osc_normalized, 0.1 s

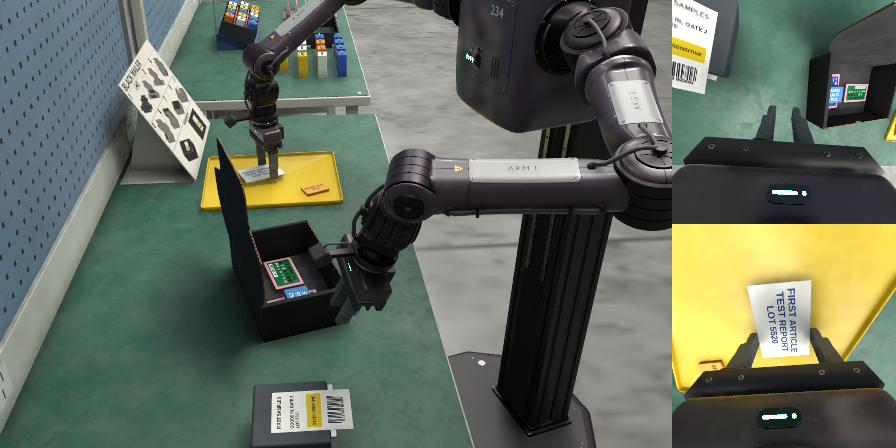R 433 -500 26, 0 0 -100, 12 -99 0, 74. L 506 249 141, 23 -34 -91, -8 -94 33, 22. Base. Camera 792 1043 806, -28 -81 -52, -94 34 -1

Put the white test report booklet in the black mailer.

[0.009, 0.097, 0.089, 0.000, 0.000, 0.000, -0.27, 0.000, -0.003, 0.001, 0.000, 0.000, 0.000, 0.60, 0.000, 0.000, 0.000]
